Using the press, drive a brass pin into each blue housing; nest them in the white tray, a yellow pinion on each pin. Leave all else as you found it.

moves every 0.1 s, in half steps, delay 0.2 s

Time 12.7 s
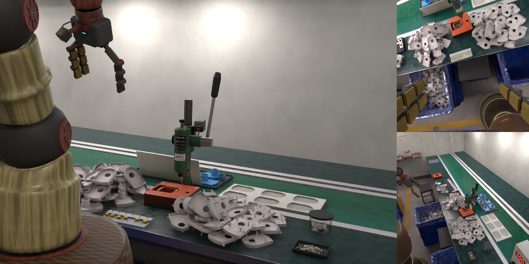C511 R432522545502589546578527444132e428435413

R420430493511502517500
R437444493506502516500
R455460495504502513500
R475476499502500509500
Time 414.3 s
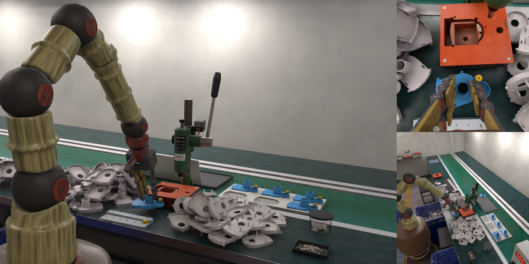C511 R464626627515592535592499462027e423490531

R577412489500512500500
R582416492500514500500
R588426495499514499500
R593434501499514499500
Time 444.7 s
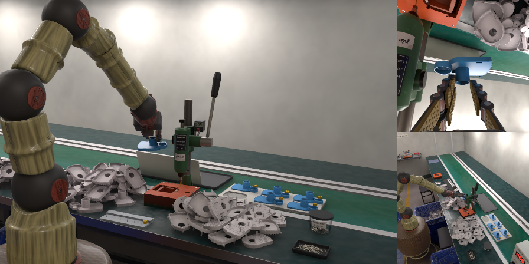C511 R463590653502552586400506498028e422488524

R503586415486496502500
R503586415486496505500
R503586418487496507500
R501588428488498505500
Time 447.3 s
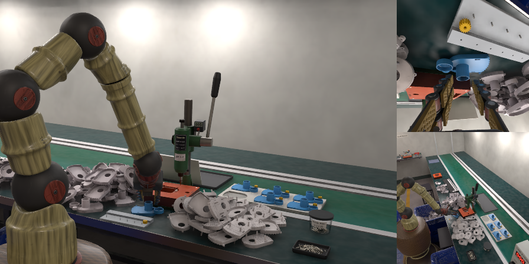C511 R463629620496564577400495499038e430496526

R495494494495554548500
R494498497498556548500
R494496497500556547500
R493496495502556547500
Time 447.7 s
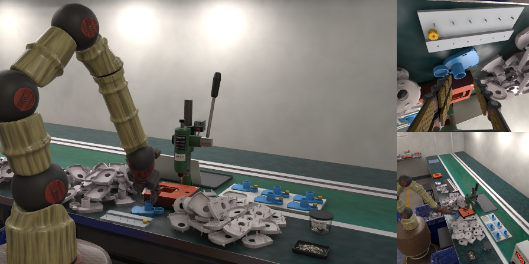C511 R462628618503566575413464535044e427493524

R496496496502556547500
R496496496504556545500
R496498496504556545500
R494498497507556546500
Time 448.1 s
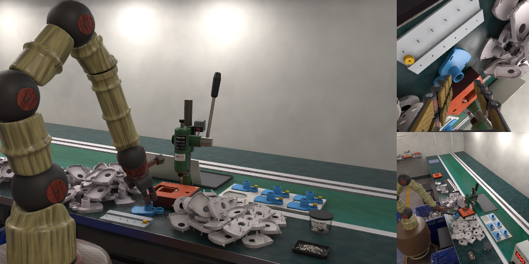C511 R461627618510567574449440562044e424491524

R494496497510556546500
R493498495511556544500
R493496495511556544500
R496496496511556544500
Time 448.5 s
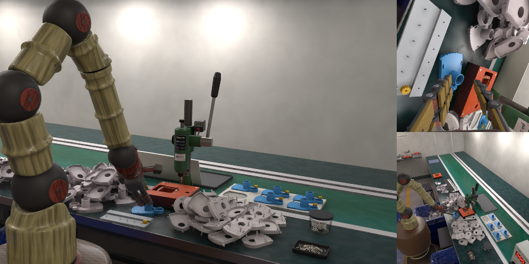C511 R460628617519567572504426567044e422490524

R496496496514556544500
R496498496515556543500
R494498497515556543500
R494496497518556543500
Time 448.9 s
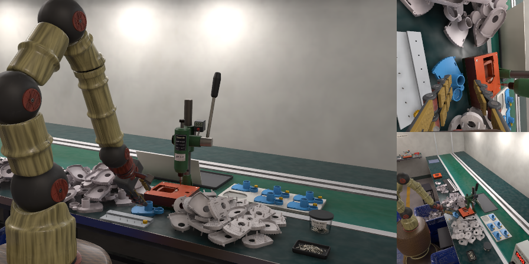C511 R459627617525567570546428552044e420490523

R494496497520556542500
R495498494520554542500
R496496496520554542500
R496496496522556542500
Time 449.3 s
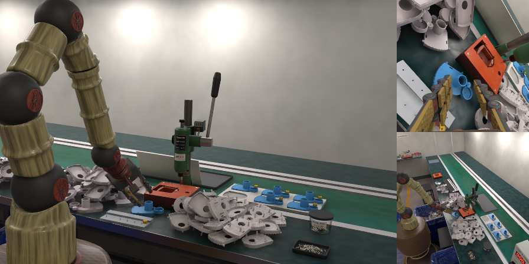C511 R458628616533566567583446513044e418490524

R494496497524556541500
R496498496525554539500
R496496496527554538500
R496496496525550536500
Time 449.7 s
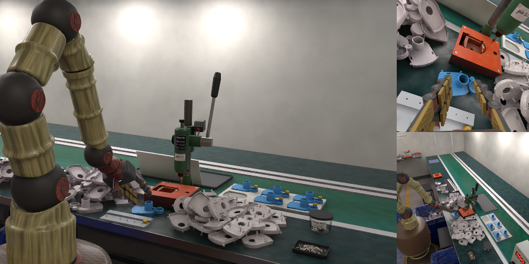C511 R457627616539566565592469476044e416490524

R496496496524546532500
R497498497517534525500
R497498497512522516500
R500498497507510507500
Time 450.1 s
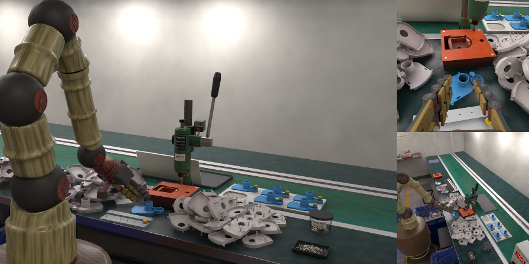C511 R456627616545564562583496444044e415491525

hold
hold
hold
R508508509
R519522521
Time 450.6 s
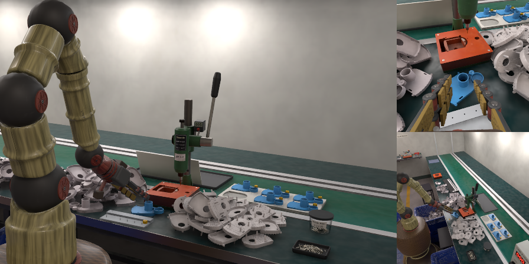C511 R456627616546564562580500441044e414491525

R526532531
R527532532
R520526525
R515518516
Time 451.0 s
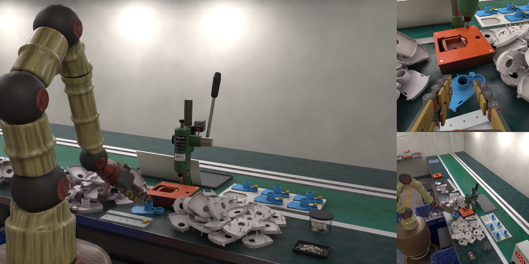C511 R459633621546564562581500441044e417496533

R507506507500498500500
R504500502
hold
R500496497501500501472
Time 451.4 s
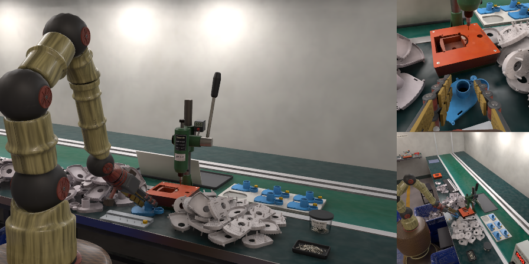C511 R462636624545564562581500441044e419498537

hold
hold
R501498499
hold
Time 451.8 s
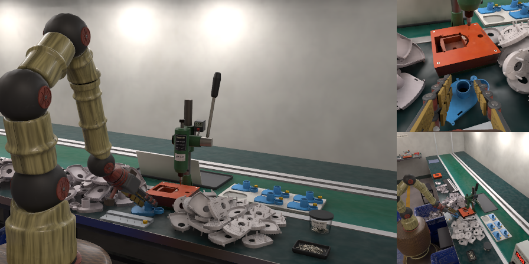C511 R462636624545564562581500441044e419498536

hold
hold
hold
hold
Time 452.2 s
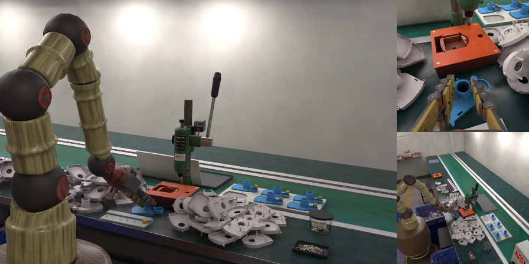C511 R462636624545564562581500441029e419498537

hold
hold
hold
hold
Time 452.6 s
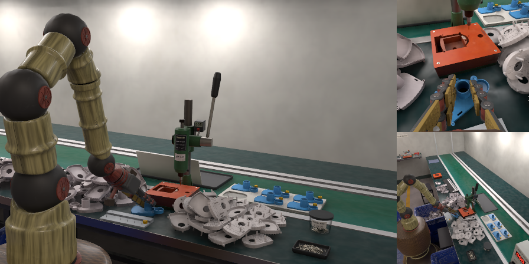C511 R462636624545564562581500441028e419498537

R500476497
R501454499
R501424507500504500500
R505408520500512500500
R510404543499522501500
R513418564499530501500
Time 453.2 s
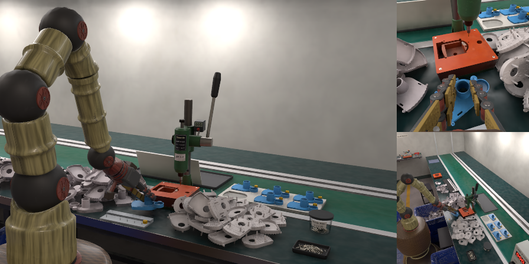C511 R462626625546564561580500440028e417491530

R515454584499540501500
R518492590500544500500
R525526575500532497500
R535538552503518497500
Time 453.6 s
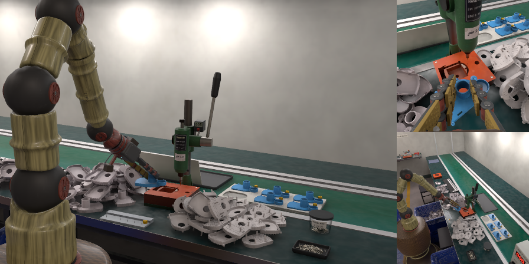C511 R465613639557566548564501423028e416487544

R536532527
R528520512
R514506503
R506500500
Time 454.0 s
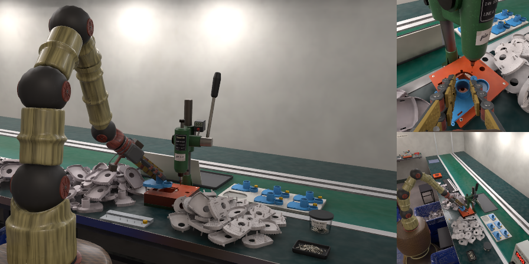C511 R471620649564565541554500416028e418493557

hold
hold
R511504503497500503500
R519510509495500507500
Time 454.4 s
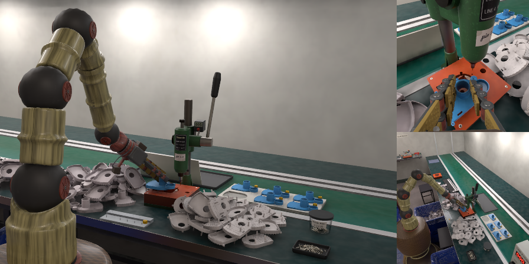C511 R472621650564565542554501416028e418494557

R526514514495500507500
R526510514498500504500
R521506511
R517502506
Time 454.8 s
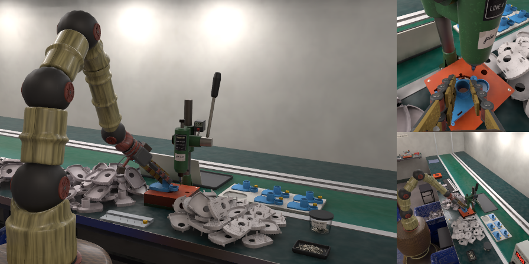C511 R477624653561569540554500416028e421495561

R513502505
R511502503
R506506500501500499500
R501506499504500496500
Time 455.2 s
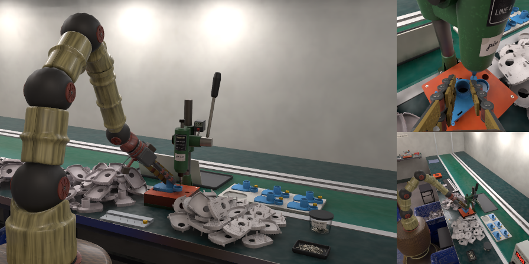C511 R479625654561569540554500416028e423496562

R500506497505500493500
R499506496505500493500
hold
R500500497
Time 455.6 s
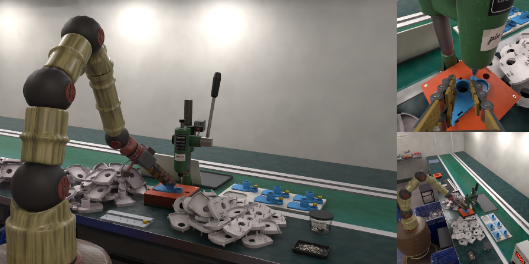C511 R479627654564565542554500416028e422498563

hold
hold
R501500499500500500510
R501500499500500500509
hold
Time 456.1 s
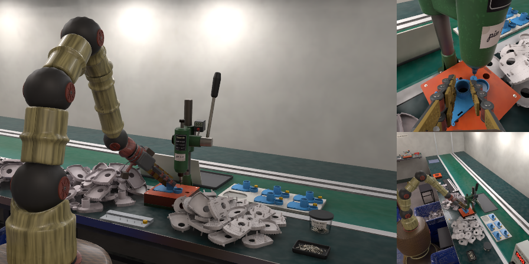C511 R479627654564564542554501416028e422499563

hold
hold
hold
hold
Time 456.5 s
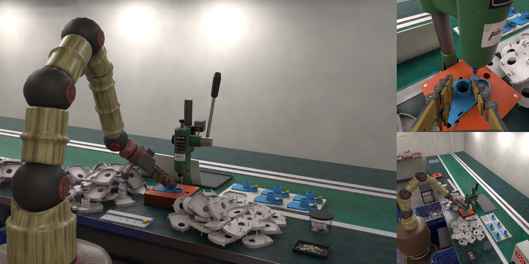C511 R479627654564565542554501416037e422499564

hold
R488482487
R475466476500500500540
R469442463506498503540
R475428455511496506540
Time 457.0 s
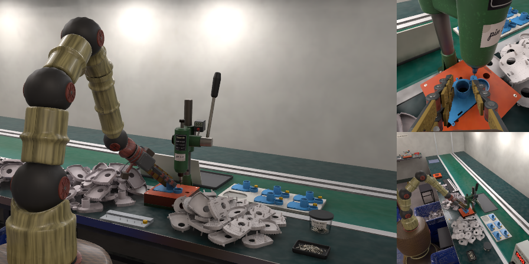C511 R478625653564565542554501416037e421496561

R491412446519492509540
R505402441525490512540
R512400440528490512540
R512402442528490512537
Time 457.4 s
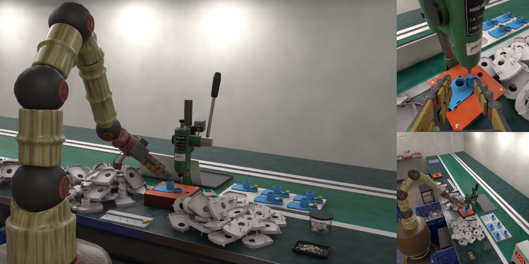C511 R473611644559563551558511419054e418486539

R512408445524490514500
R513410450519490515500
R516412453514492515500
R517416454511494517500
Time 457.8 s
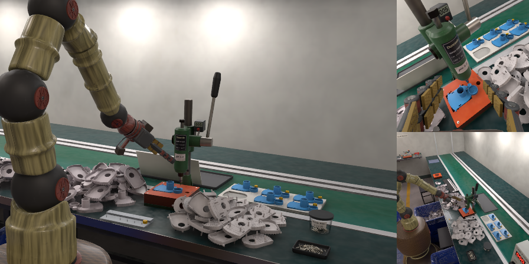C511 R475591633549557566562531428089e413483511

R519416455508496520500
R522410450503498524500
R525400450499498531500
R529396452493502539500
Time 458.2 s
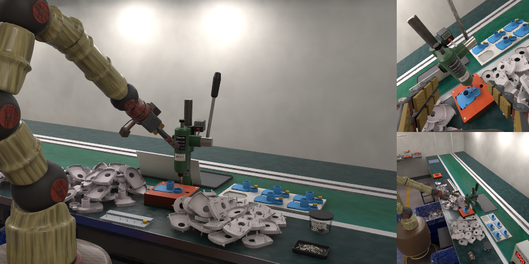C511 R478575624539557572560544433095e403489492

R533396453488504546500
R537394458487508550500
R542392463485510555500
R550396481485514555500
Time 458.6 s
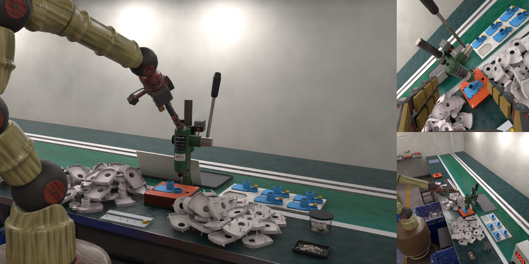C511 R484551613519570568542557430095e400482493

R561402504486516556500
R571420535490516551500
R575436561493514545500
R575458581496512534500
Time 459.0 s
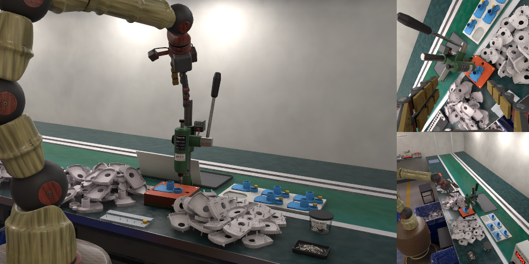C511 R494534611500579561516561422095e415478507

R573472591499512525500
R568482598501510521500
R567486602502510520500
R564490599502508517500
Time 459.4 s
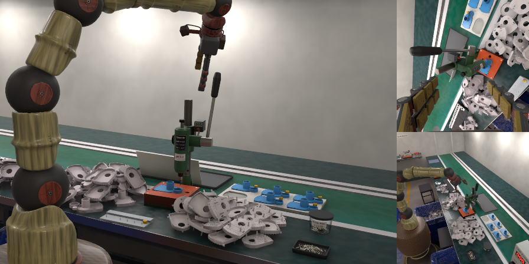C511 R509526627487580559495559419095e438482525

R559492590502508517500
R543492570504506513500
R528494551502506509500
R510494529
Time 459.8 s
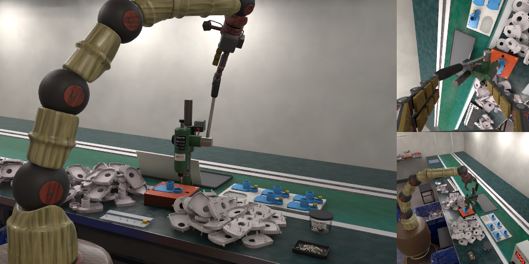C511 R522523645480578559483557419095e457492541

hold
R497498503
hold
hold
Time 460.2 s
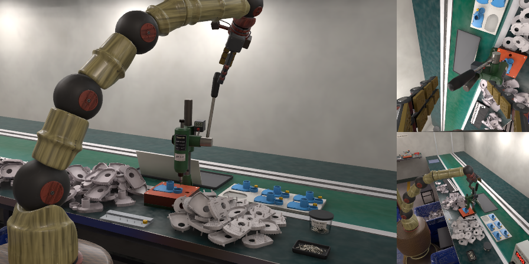C511 R525523650479577560481557420095e460494544

hold
hold
R494498500
R493496501
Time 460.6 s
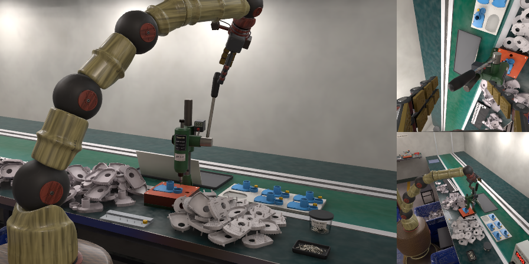C511 R525523650479577560480557420095e460494544

hold
R496496498
hold
hold
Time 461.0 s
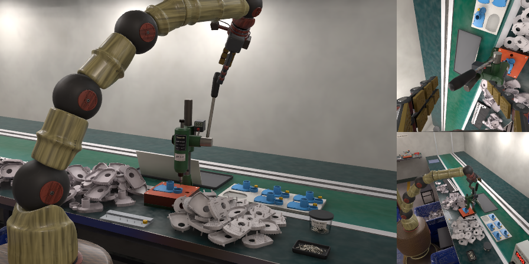C511 R524523650479577560481557420095e460494544

R491514511
R486532526
R480554543
R478560547501500499460
R474552522
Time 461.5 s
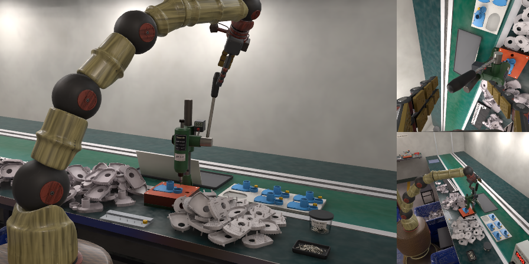C511 R523529655479577560481557420095e459495546

R471530486503500500460
R468506439
R470494408500500500500
R470504391497500500460
